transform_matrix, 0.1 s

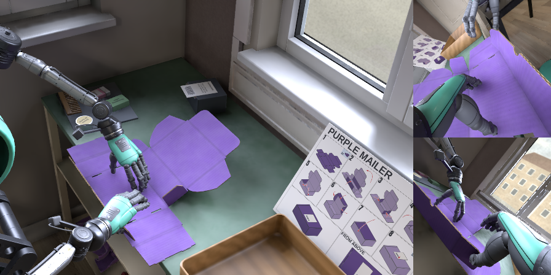R 384 -141 81, 55 27 -79, 71 36 61, 72, tips 15 3 124, 21 89 125, 4 91 125, -12 91 122, -28 92 108. L 467 49 15, 1 -2 -100, -19 98 -2, 96, tips 15 11 123, 21 -106 124, 4 -109 125, -13 -107 122, -28 -104 102. Base. Camera -32 -1058 1141, 45 64 -62, 83 -55 5
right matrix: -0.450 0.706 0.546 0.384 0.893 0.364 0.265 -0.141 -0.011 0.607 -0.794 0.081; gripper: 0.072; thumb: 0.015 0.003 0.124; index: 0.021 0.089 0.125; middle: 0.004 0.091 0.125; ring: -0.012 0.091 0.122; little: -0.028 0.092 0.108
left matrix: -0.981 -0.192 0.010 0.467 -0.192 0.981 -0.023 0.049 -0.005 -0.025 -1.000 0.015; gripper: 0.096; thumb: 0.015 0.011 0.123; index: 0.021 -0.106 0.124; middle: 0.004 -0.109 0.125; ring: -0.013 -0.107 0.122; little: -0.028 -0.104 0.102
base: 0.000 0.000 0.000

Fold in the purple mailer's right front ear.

right matrix: -0.387 0.763 0.518 0.420 0.922 0.329 0.205 -0.128 -0.014 0.557 -0.830 0.090; gripper: 0.071; thumb: 0.015 0.004 0.124; index: 0.021 0.090 0.125; middle: 0.004 0.090 0.125; ring: -0.012 0.090 0.122; little: -0.028 0.090 0.109
left matrix: -0.980 -0.197 -0.007 0.463 -0.196 0.980 -0.005 0.053 0.007 -0.004 -1.000 0.003; gripper: 0.089; thumb: 0.019 0.008 0.123; middle: 0.005 -0.092 0.127
base: 0.000 0.000 -0.001
